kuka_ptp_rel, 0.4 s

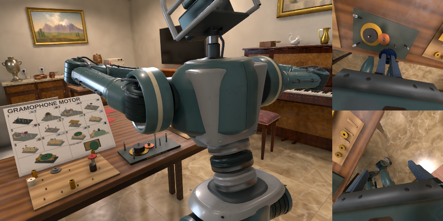R joints 132 99 -117 136 -84 104 -111, 268 -370 975, -1 0 -100, -50 -86 0, 110. L joints 106 27 -104 113 101 -79 93, 381 62 947, 0 0 -100, 18 -98 0, 12. Torso joints 361. Base. Camera -481 416 1272, 86 -42 -28, -46 -89 -6

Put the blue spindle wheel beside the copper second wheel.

L: PTP_REL {A1 -1.50, A2 -0.26, A3 -1.03, A4 0.13, A5 -1.91, A6 1.20, A7 0.53}
L: GRIP(9.2)
